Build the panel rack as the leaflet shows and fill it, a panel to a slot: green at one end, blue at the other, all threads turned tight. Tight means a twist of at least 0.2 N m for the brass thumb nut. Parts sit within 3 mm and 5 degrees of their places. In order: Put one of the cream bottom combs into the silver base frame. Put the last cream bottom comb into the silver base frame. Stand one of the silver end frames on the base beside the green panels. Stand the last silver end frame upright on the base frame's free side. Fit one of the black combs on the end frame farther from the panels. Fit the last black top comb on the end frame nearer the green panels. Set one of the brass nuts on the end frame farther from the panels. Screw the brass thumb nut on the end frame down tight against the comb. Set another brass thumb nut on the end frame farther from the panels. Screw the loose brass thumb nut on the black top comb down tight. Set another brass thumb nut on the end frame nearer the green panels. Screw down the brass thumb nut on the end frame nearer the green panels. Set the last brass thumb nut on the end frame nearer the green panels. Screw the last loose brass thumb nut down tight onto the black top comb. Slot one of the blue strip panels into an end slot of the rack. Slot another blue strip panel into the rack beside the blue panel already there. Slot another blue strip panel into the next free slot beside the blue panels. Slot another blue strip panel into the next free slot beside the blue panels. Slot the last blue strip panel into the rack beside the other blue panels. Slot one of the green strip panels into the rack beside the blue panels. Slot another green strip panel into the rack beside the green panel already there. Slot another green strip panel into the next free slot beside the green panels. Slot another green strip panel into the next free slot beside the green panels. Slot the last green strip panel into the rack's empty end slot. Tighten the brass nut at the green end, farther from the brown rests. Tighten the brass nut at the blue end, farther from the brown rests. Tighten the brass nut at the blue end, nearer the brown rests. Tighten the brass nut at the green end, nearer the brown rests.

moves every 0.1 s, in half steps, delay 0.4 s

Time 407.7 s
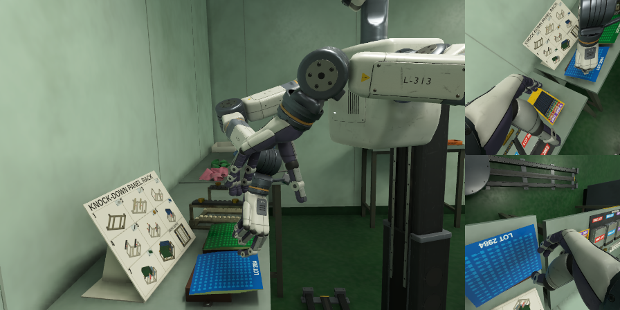C509 R503586458437572529536560429038t515520624i524574626m506573625r490540566l478539559e499509534 L515536395500600500581500442096t515512623i521394624m504394625r487393622l472396602e610497353

R533468533537460530500e516524477
R528468526531468526500e512518482
R523474520523478520500e510516485
R515482510514486515500e508510488
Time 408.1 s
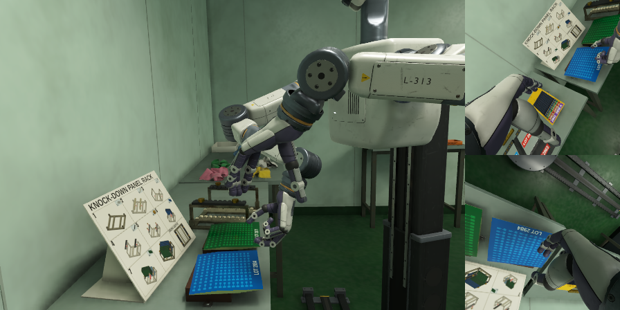C509 R513582468410540516535590473038t515520624i524574626m506573625r490540566l478539559e502514528 L515536395500600500581500442096t515512623i521394624m504394625r487393622l472396602e610497353

R507490505e505506493
R502496501503498502500
hold
hold
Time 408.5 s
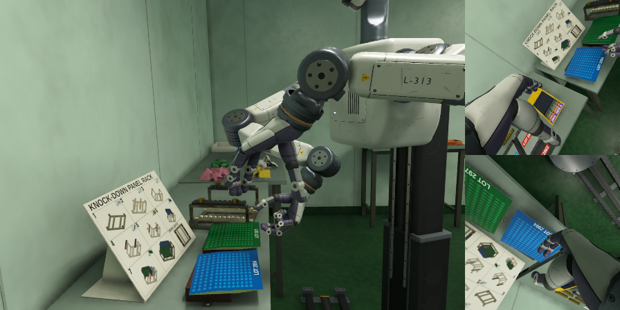C509 R518575473403523502523597497038t515520624i524574626m506573625r490540566l478539559e505518524 L515536395500600500581500442096t515512623i521394624m504394625r487393622l472396602e610497353

hold
R502530501499500497500t500510500i500494499m500490500
R502562501499500494500i500494499
R502596501500500493500t500504500i500495500m500495500
R502614501500502493500t500503500i500497500m500498500
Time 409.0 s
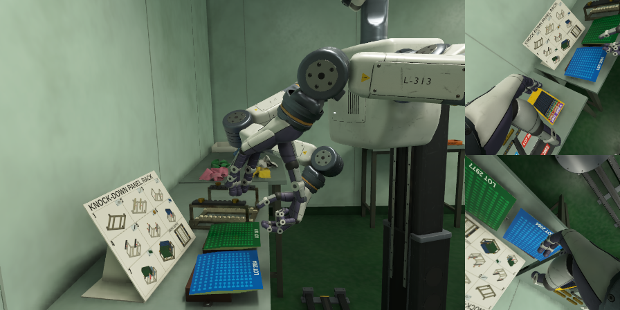C509 R518574473402521501521598500038t515520624i524574626m506573625r490540566l478539559e505519523 L515536395500600500581500442096t515512623i521394624m504394625r487393622l472396602e610497353

R502618501i500497500e534564511
R502610501498500499500t500499500i500501500e545580526
R499592502499498504500t501510497i499495499m500494498r500500499l501500499e549578528
R498570503500498507500t500501500i500497500m500499500r500499500l501500500e543562522
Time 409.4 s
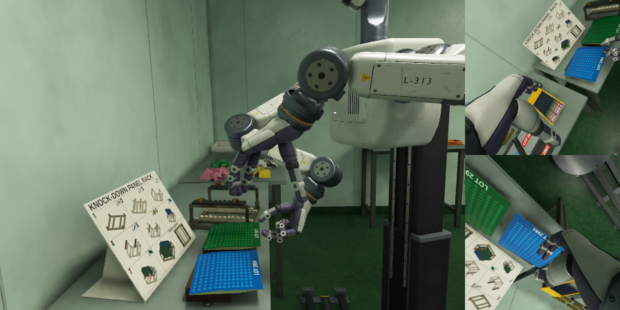C509 R519585473403523501523597500023t515528624i524568625m506564625r490540566l478539559e507523524 L515536395500600500581500442096t515512623i521394624m504394625r487393622l472396602e610497353

R497538501t501510497i500496499m500496498r500500499e525534510
Rt499496501i501500501m500503501r500500501l500500501
Rt501507498i500497499m500497499r500501499l500500499
Rt499494502i500502501m500502502r500500501l500500501
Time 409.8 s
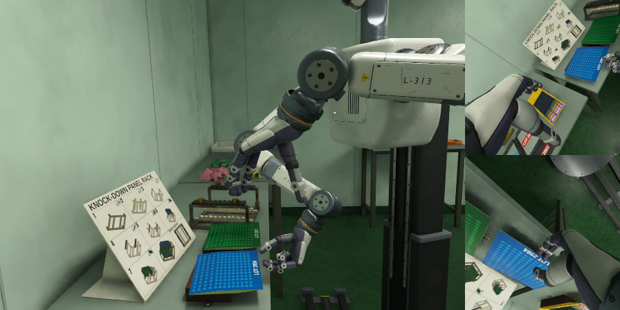C509 R519607473403524502524597500018t515531624i523566625m506563625r490540566l478539559e516538527 L515536395500600500581500442096t515512623i521394624m504394625r487393622l472396602e610496353

Ri500501501m500502501
R493502500l500500501e503502507
R479504495499498502500e504508515
R476504496e505510518
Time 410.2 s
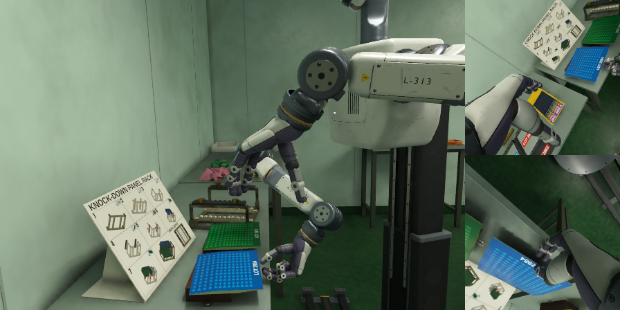C509 R518612473402521501521598500012t515535623i524562625m506561624r490540566l479539559e519542529 L515536395500600500581500442096t515512623i521394624m504394625r487393622l472396602e610497353

R484502499e502506511
Re501502506
hold
hold
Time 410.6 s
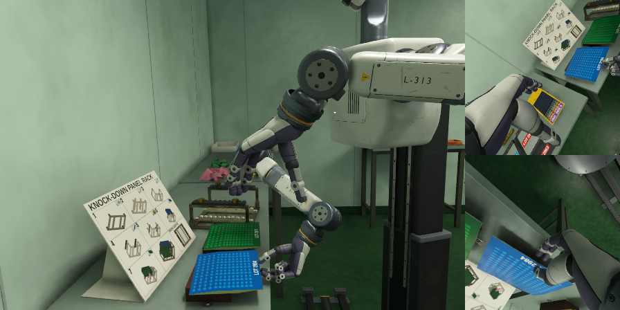C509 R517612473402521501521598500018t515530624i524564626m506563625r490540567l479539560e519543530 L515536395500600500581500442096t515512623i521394624m504394625r487393622l472396602e610496353

Rt500505500i500493500m500495500
hold
Rt500505500i500493499m500495500
Rt500505500i500493499m500495500
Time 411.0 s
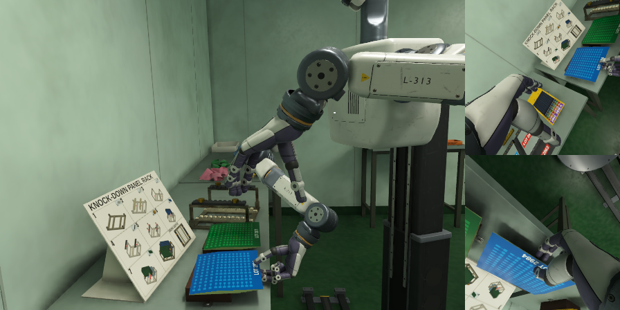C509 R515612473402521500521598500018t515530624i524563626m506563625r490540567l478539560e519544532 L515536395500600500581500442096t515512623i521394624m504394625r487393622l472396602e610496353

Rt500505500i500494500m500495500
Rt500505500i500497500m500495500
Rt500505500i500501500m500495500
Rt501504499i499496499m500498499r500500499
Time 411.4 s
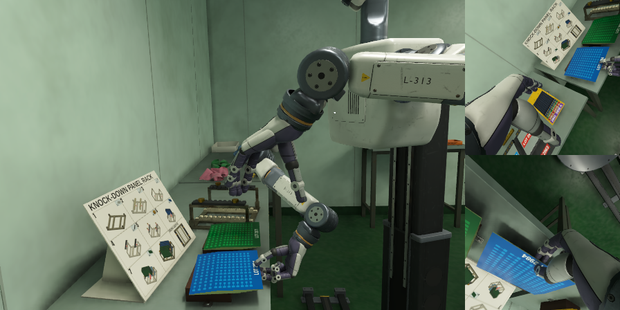C509 R515612473402521500521598499008t515535624i524557626m506558625r490540567l478539560e519544532 L515536395500600500581500442096t515512623i521394624m504394625r487393622l472396602e610496353

Rt501511495i498491497m499495496r500500497l500500498
Rt502518492i497487495m499491494l501500497
R498486499501500491500t502521491m499491495r500500497
R494460501501500474500r500500497l501501497
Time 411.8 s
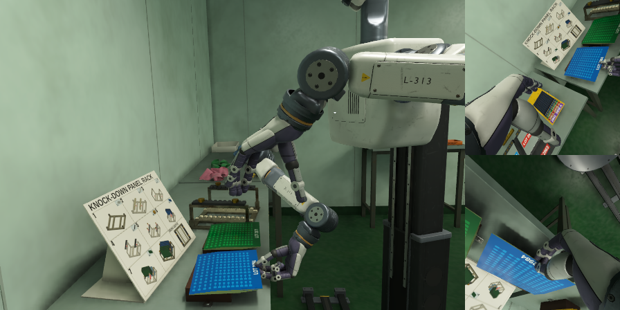C509 R515612473402521500521598499000t515539625i524553626m507553626r490540567l478539560e519544532 L515536395500600500581500442096t515512623i521394624m504394625r487393622l472396602e610496353

R487438501500500457500i496489495r500500497
R479426503499500444500r500500497l501500498
R471424500500500440500r500500497l500500498
R464424500500500437500
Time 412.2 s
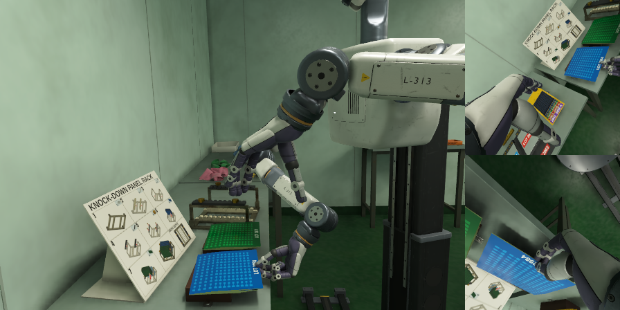C509 R515611472403523500523597500000t515540624i525551626m507552624r490540564l479539557e519543532 L515536395500600500581500442096t515512623i521394624m504394625r487393622l472396602e610496353

R455426498501500435500r500501497l500500498
R450430499500500437500
R441430501500504437500l500501498
R437430508500508437500
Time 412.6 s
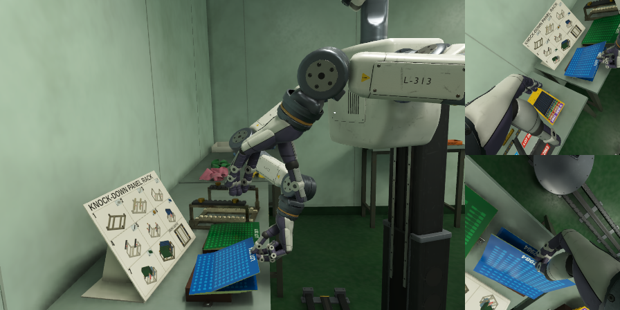C509 R512599473416554500554584500000t515540624i524551626m506552624r490540560l479540554e510534542 L515536395500600500581500442096t515512623i521394624m504394625r487393622l472396602e610496353

R443420524496524446500r499501499
R461410551495550465500
R475406575495572482500
R482408590497584491500r500502499l500501499
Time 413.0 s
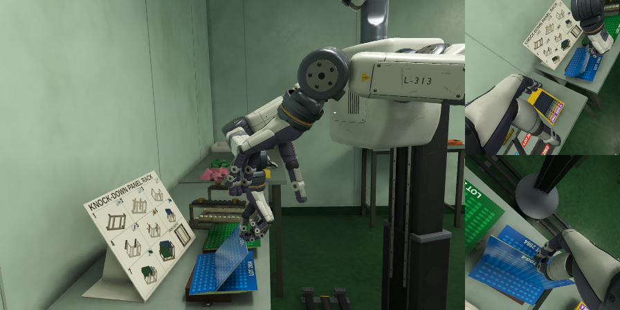C509 R504586473447585501585553500000t514540624i524551625m506552625r490541557l479540552e504524549 L515536395500600500581500442096t515512623i521394624m504394625r487393622l472396602e610496353

R483420600496586492500e524470628
R479436605494584491500e538468632
R478452611493584493500e555470636
R477468620493584493500e572470639
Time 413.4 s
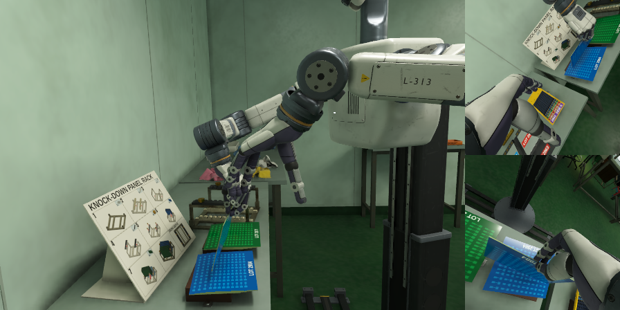C509 R495570481474596508592527471000t514540624i524551625m506552625r490541556l478541551e503518560 L515536395500600501581500442096t515512623i521394624m504394625r487393622l472396602e610496353

R478476628492584494500
R479478631492584497500
R479480631491584499500
R477484630491584499500
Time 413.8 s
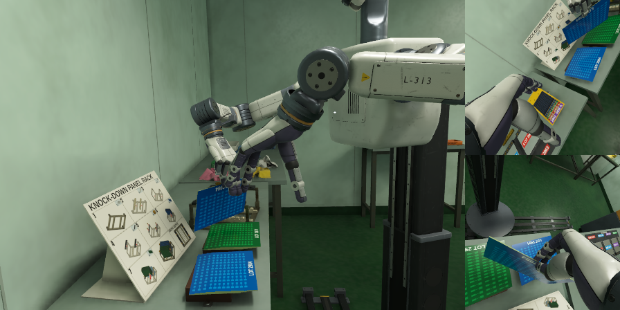C509 R492556503487598516561521423000t514540624i524551625m506552625r490543556l478542550e510513586 L515536395500600501581501442096t515512623i521394624m504394625r487393622l472396602e610496353

R477488630492584502500
R479492631492584502500
R479496633492584504500
R479498633492584504500
